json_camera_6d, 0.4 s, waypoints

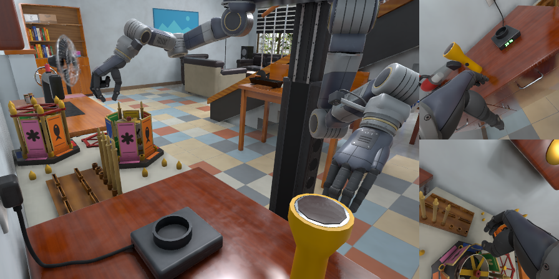R -339 -142 852, -3 94 35, -89 13 -44, 20, tips 15 30 124, 24 64 125, 6 64 125, -10 40 66, -22 39 59. L 263 110 508, -1 93 37, 78 -23 59, 96, tips 15 12 123, 21 -106 124, 4 -106 125, -13 -107 122, -28 -104 102. Base. Camera 1181, 1 -93 -37
{"right": {"position": [-0.339, -0.142, 0.852], "rotation": [0.461, 0.323, -0.827, -0.887, 0.132, -0.443], "gripper": 0.020, "thumb": [0.015, 0.030, 0.124], "index": [0.024, 0.064, 0.125], "middle": [0.006, 0.064, 0.125], "ring": [-0.010, 0.040, 0.066], "little": [-0.022, 0.039, 0.059]}, "left": {"position": [0.263, 0.110, 0.508], "rotation": [-0.629, -0.291, 0.721, 0.777, -0.227, 0.587], "gripper": 0.096, "thumb": [0.015, 0.012, 0.123], "index": [0.021, -0.106, 0.124], "middle": [0.004, -0.106, 0.125], "ring": [-0.013, -0.107, 0.122], "little": [-0.028, -0.104, 0.102]}, "base": [0.000, 0.000, 0.000]}

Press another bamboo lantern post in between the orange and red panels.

{"right": {"position": [-0.318, -0.057, 0.727], "rotation": [0.323, 0.349, -0.880, -0.945, 0.077, -0.317], "gripper": 0.020, "thumb": [0.015, 0.030, 0.124], "index": [0.024, 0.064, 0.125], "middle": [0.006, 0.065, 0.125], "ring": [-0.010, 0.040, 0.066], "little": [-0.021, 0.040, 0.058]}, "left": {"position": [0.264, 0.111, 0.508], "rotation": [-0.629, -0.292, 0.720, 0.777, -0.227, 0.587], "gripper": 0.096, "thumb": [0.015, 0.012, 0.123], "index": [0.021, -0.106, 0.124], "middle": [0.004, -0.106, 0.125], "ring": [-0.013, -0.107, 0.122], "little": [-0.028, -0.104, 0.102]}, "base": [0.000, 0.000, 0.000]}
